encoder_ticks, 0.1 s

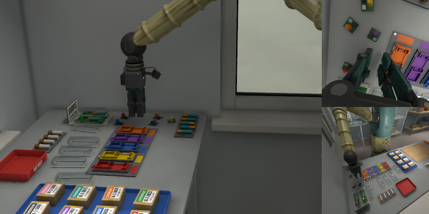R joints 124 41 16 77 -46 -54 -6, 831 -551 60, 0 0 -100, -17 98 0, 24. Torso joints 510. Base. Camera 188 883 655, 34 -87 -35, -94 -35 -4
3454,2511,2234,2919,1529,1431,1981,24,510,0,0,2048

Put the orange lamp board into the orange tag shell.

3439,2545,2231,2873,1530,1416,1923,24,510,0,0,2048
